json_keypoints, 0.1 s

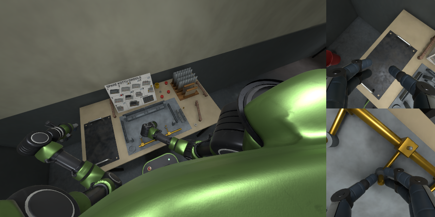R 394 -62 47, -1 0 -100, -66 75 0, 12, tips 0 -15 145, 12 14 146, -12 14 146. L 480 414 356, 32 30 -90, 57 -82 -6, 30, tips 0 24 146, 12 -23 147, -12 -23 147. Base. Camera 92 -24 1003, 44 -19 -88, -39 -92 0
{"right": {"points": [394.5, -61.5, 167.1, 404.2, -74.0, 47.1, 383.1, -50.0, 47.2], "thumb": [0.0, -15.2, 145.3], "index": [11.5, 13.6, 146.3], "middle": [-11.5, 14.0, 146.2]}, "left": {"points": [441.6, 378.3, 464.2, 494.7, 393.7, 354.8, 466.0, 434.5, 358.1], "thumb": [0.0, 23.8, 145.5], "index": [11.5, -23.3, 146.7], "middle": [-11.5, -23.3, 146.7]}, "base": [0.0, 0.0, 0.000]}

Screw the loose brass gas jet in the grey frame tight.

{"right": {"points": [394.1, -62.5, 167.2, 403.8, -71.6, 47.2, 385.4, -53.3, 47.2], "thumb": [0.0, -12.2, 145.3], "index": [11.5, 10.9, 146.3], "middle": [-11.5, 11.5, 146.1]}, "left": {"points": [442.2, 377.7, 464.3, 495.1, 393.2, 354.8, 466.4, 434.1, 358.2], "thumb": [0.0, 23.9, 145.2], "index": [11.5, -23.3, 146.2], "middle": [-11.5, -23.3, 146.2]}, "base": [0.0, -0.1, 0.000]}
